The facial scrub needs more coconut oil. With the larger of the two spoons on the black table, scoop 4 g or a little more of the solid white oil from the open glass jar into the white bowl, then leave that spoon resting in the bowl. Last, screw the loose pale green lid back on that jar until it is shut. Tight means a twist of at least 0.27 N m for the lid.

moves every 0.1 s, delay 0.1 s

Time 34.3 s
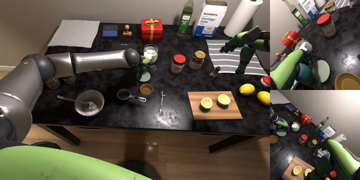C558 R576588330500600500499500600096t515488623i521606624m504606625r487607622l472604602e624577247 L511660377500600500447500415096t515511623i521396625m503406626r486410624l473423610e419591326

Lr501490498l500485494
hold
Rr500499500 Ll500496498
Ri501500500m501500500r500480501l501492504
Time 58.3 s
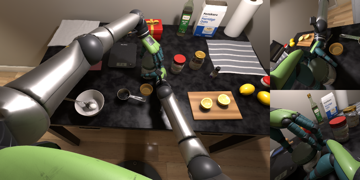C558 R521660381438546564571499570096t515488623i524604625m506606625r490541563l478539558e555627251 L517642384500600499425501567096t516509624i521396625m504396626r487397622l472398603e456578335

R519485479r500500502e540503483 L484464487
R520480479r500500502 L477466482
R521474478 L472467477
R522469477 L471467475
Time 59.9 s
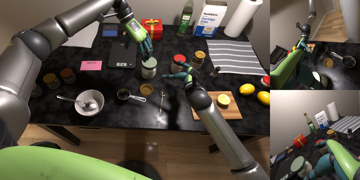C558 R542633359438546564571499570096t515488623i524604625m506606625r490540566l479539560e588625234 L499615369501600499425501567096t515509624i521396625m504396626r487396622l472398603e421575333

hold
hold
hold
hold
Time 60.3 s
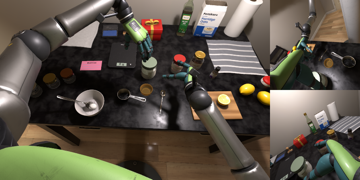C558 R542633359438546564571499570096t515488623i524604625m506606625r490540566l479539560e588625234 L499615369501600499425501566096t515509624i521396625m504396626r487396622l472398603e421575333

hold
hold
hold
hold
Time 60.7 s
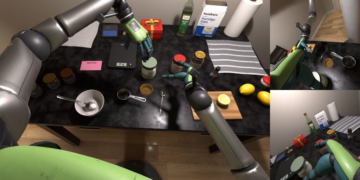C558 R542633359438546564571499570096t515488623i524604625m506606625r490540566l479539560e588625234 L499615369501600499425501567096t515509624i521396625m504396626r487396622l472398603e421575333

hold
hold
hold
hold
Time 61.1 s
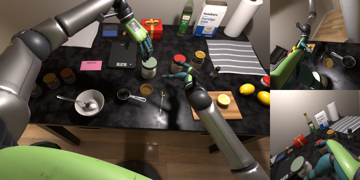C558 R542633359438545564571499570096t515488623i524604625m506606625r490540566l479539560e588625234 L499615369501600499425501567096t515509624i521396625m504396626r487396622l472398603e421575333

done
